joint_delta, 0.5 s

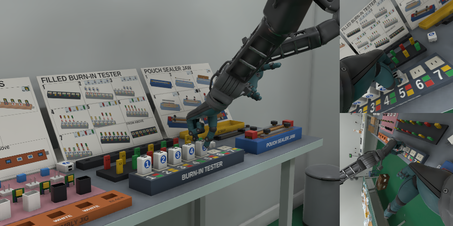R joints -53 16 -16 126 63 -88 18, -13 -20 257, -84 54 2, 38 62 -68, 96, tips 15 -12 123, 21 106 124, 4 106 125, -13 107 122. L joints -65 24 -16 118 -48 -19 59, 98 192 79, 2 -3 -100, -98 17 -3, 6, tips 16 -34 123, 16 -65 124, 6 -45 63, -10 -43 56. Torso joints 593. Base. Camera -470 1259 391, 53 -83 -18, -84 -54 0

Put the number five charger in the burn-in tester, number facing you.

Rt500500500i500500500m500500500r500500500 L503511492507506484502494t504472486i506533483m500501500r500501500 B500500500
